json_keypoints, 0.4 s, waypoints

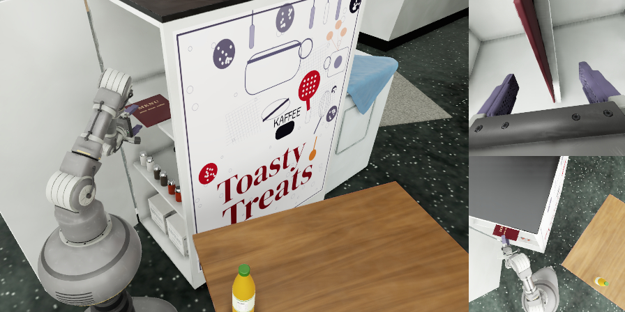R 604 -53 220, 94 -34 0, 0 0 -100, 94. Camera -783 -512 1125, 78 1 -63, 2 -100 0
{"arm": {"points": [491.6, -12.0, 220.8, 604.6, -53.3, 277.3, 604.1, -53.2, 163.3]}}

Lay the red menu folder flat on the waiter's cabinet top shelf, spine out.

{"arm": {"points": [485.9, 17.9, 255.1, 599.2, -36.5, 298.0, 587.4, -30.9, 184.7]}}
